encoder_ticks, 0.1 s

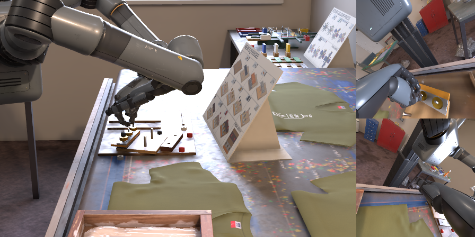R joints 64 117 -88 112 -41 84 55, 321 -350 191, -2 4 -100, -51 86 5, 28, tips 58 103 74, 33 143 96, 6 153 101, -22 145 97. L joints 94 42 -113 90 -38 71 55, 397 27 85, -1 0 -100, 97 25 -1, 6, tips 17 -36 124, 25 -59 125, 6 -59 124, -14 -42 56. Torso joints 694. Base. Camera -84 -1615 657, 35 88 -32, 93 -37 0
2781,3378,1043,3326,1585,3002,2673,28,58,103,74,33,143,96,6,153,101,-22,145,97,3117,2526,764,3071,1611,2850,2674,6,17,-36,124,25,-59,125,6,-59,124,-14,-42,56,694,0,0,2048

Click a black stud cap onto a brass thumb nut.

2781,3377,1043,3326,1585,3002,2673,29,59,103,74,33,143,96,6,154,101,-22,145,97,3112,2524,763,3065,1611,2851,2670,0,18,-46,121,25,-54,123,6,-54,122,-13,-42,57,694,0,0,2048
